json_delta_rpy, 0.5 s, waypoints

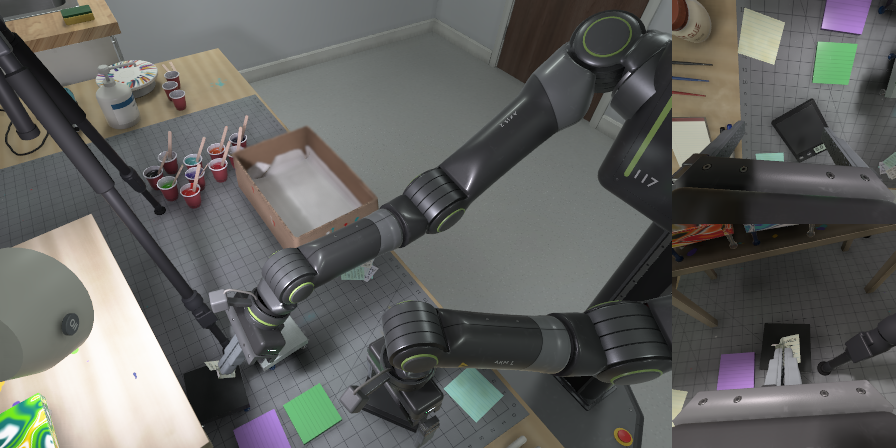R 798 -244 98, 62 -1 -79, -3 -100 -1, 2. L 598 -43 119, 0 0 -100, 0 -100 0, 110. Camera 806 135 802, -34 -59 -73, -86 50 0

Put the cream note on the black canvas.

{"right": {"position": {"x": 15.6, "y": 3.7, "z": -47.2}, "rotation": {"roll": -0.3, "pitch": -1.9, "yaw": 0.6}, "grip": 0.05}, "left": {"position": {"x": -0.5, "y": -0.3, "z": 0.2}, "rotation": {"roll": 0.0, "pitch": 0.1, "yaw": 0.0}}}
